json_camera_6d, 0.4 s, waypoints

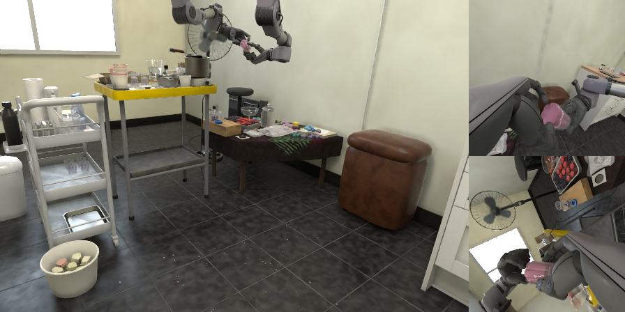R 73 -590 1694, -79 -61 8, -29 49 82, 31, tips 15 24 124, 23 70 125, 5 71 125, -12 43 55, -28 40 51. L 48 -620 1713, 40 84 -38, -86 21 -46, 21, tips 15 -21 108, 23 -71 110, 5 -44 74, -11 -40 66, -27 -38 59. Base. Camera 1009, 4 -94 -34
{"right": {"position": [0.073, -0.590, 1.694], "rotation": [0.537, -0.624, 0.568, -0.292, 0.494, 0.819], "gripper": 0.031, "thumb": [0.015, 0.024, 0.124], "index": [0.023, 0.070, 0.125], "middle": [0.005, 0.071, 0.125], "ring": [-0.012, 0.043, 0.055], "little": [-0.028, 0.040, 0.051]}, "left": {"position": [0.048, -0.620, 1.713], "rotation": [0.310, -0.510, -0.802, -0.862, 0.205, -0.464], "gripper": 0.021, "thumb": [0.015, -0.021, 0.108], "index": [0.023, -0.071, 0.110], "middle": [0.005, -0.044, 0.074], "ring": [-0.011, -0.040, 0.066], "little": [-0.027, -0.038, 0.059]}, "base": [0.000, 0.000, 0.000]}

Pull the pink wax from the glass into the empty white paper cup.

{"right": {"position": [0.072, -0.590, 1.694], "rotation": [0.537, -0.624, 0.568, -0.292, 0.494, 0.819], "gripper": 0.016, "thumb": [0.020, 0.061, 0.109], "index": [0.023, 0.051, 0.119], "middle": [0.004, 0.051, 0.116], "ring": [-0.012, 0.043, 0.055], "little": [-0.028, 0.040, 0.051]}, "left": {"position": [0.051, -0.617, 1.712], "rotation": [0.314, -0.505, -0.804, -0.876, 0.171, -0.450], "gripper": 0.021, "thumb": [0.015, -0.022, 0.109], "index": [0.023, -0.072, 0.110], "middle": [0.005, -0.044, 0.074], "ring": [-0.011, -0.040, 0.066], "little": [-0.027, -0.037, 0.059]}, "base": [0.000, 0.000, 0.000]}
